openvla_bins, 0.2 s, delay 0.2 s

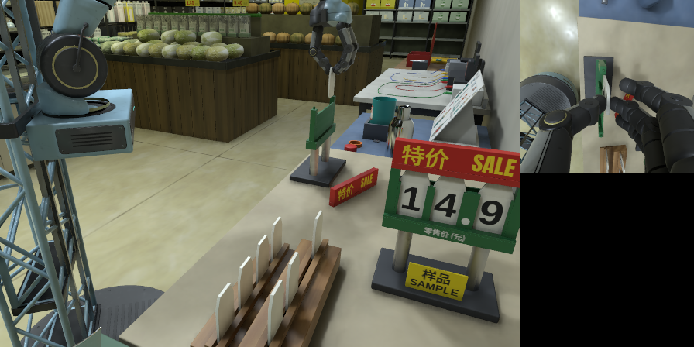R 208 -311 1090, 10 93 35, 90 6 -44, 0, tips 0 -12 176, 30 26 178, 0 11 177, -30 25 178. Camera 466, 0 -92 -40

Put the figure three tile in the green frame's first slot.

127 131 130 130 127 130 0 128 128 128 128 128 128 128 128 128 128 128 128
